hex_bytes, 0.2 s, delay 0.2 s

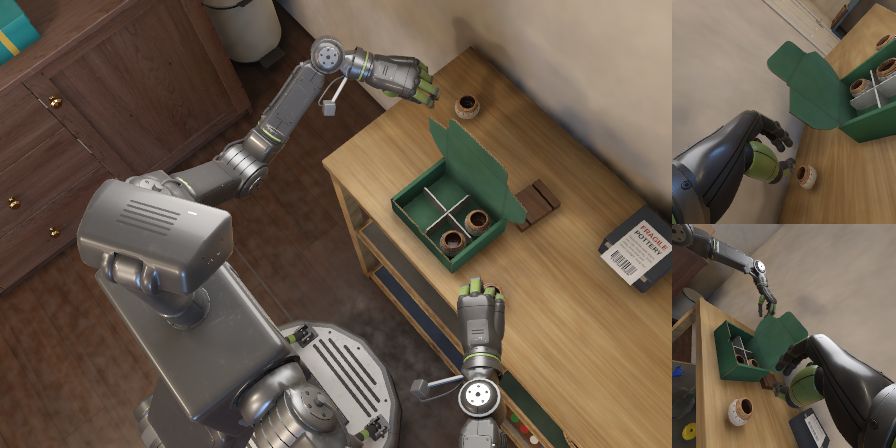R 73 1279 357, 18 81 56, -11 -56 83, 16, tips 15 31 124, 23 63 125, 6 63 125, -10 40 66, -21 39 60. L -1 1302 790, 54 84 5, -78 48 41, 16, tips 15 -31 124, 24 -62 125, 6 -62 125, -10 -40 66, -21 -39 60. Base. Camera 1450, -13 92 37, 99 14 0

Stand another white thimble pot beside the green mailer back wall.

79C7E77E87A17C1852D3D8008008008008008008008008008008008008008008007977D78777F57EA7E1D40800800800800800800800800800800800800800800800800800800
